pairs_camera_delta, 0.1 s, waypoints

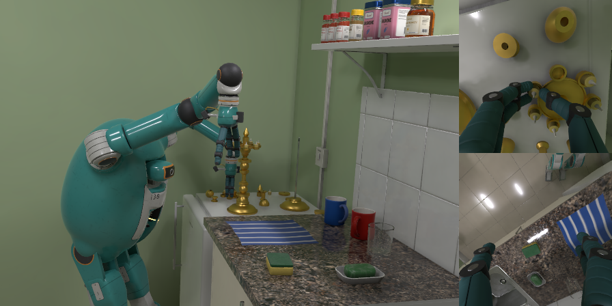R -9 8 1549, -4 99 17, 31 -14 94, 126, tips 0 -75 146, 12 74 147, -12 74 147. L 1 191 2497, -4 99 16, 3 -16 99, 9, tips 0 14 146, 12 -12 147, -12 -13 147. Base. Camera 633, 4 -99 -17

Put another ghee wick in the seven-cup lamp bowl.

R: position x=+0 y=+1 z=+0 | L: position x=+0 y=+0 z=+0 rotation rx=+0.0 ry=-0.1 rz=-0.1 grip=+12 thumb thumb_x=+0 thumb_y=+8 thumb_z=+0 index index_x=+0 index_y=-9 index_z=+0 middle middle_x=+0 middle_y=-8 middle_z=+0 | base forward=+0 left=+1 turn_left=+0.0
